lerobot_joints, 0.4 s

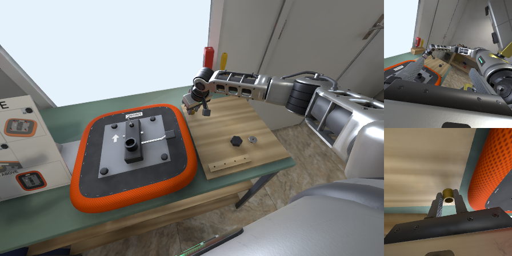R joints 64 38 -78 78 60 -63 31, 575 -211 47, 34 7 -94, -19 98 0, 26. L joints 1 44 48 122 -41 92 -24, 277 279 416, 21 -98 -7, -96 -22 17, 110. Torso joints 468. Base. Head -21 50. Camera 112 -28 517, 60 -23 -77, -36 -93 0
{"right_j1.pos": 63.6, "right_j2.pos": 37.8, "right_j3.pos": -78.4, "right_j4.pos": 77.5, "right_j5.pos": 60.4, "right_j6.pos": -63.2, "right_j7.pos": 31.5, "right_grip.pos": 24, "left_j1.pos": 1.5, "left_j2.pos": 43.9, "left_j3.pos": 47.9, "left_j4.pos": 121.9, "left_j5.pos": -41.2, "left_j6.pos": 91.8, "left_j7.pos": -23.6, "left_grip.pos": 100, "t1.pos": 468.2, "forward.pos": 0.0, "left.pos": 0.0, "turn_left.pos": 0.0, "pan.pos": -21.2, "tilt.pos": 50.0}

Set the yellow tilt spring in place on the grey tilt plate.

{"right_j1.pos": 69.9, "right_j2.pos": 38.5, "right_j3.pos": -77.5, "right_j4.pos": 84.3, "right_j5.pos": 64.1, "right_j6.pos": -70.7, "right_j7.pos": 31.9, "right_grip.pos": 15, "left_j1.pos": 1.4, "left_j2.pos": 43.7, "left_j3.pos": 48.0, "left_j4.pos": 121.9, "left_j5.pos": -41.3, "left_j6.pos": 91.9, "left_j7.pos": -23.7, "left_grip.pos": 100, "t1.pos": 469.2, "forward.pos": 0.0, "left.pos": 0.0, "turn_left.pos": 0.0, "pan.pos": -21.2, "tilt.pos": 50.0}
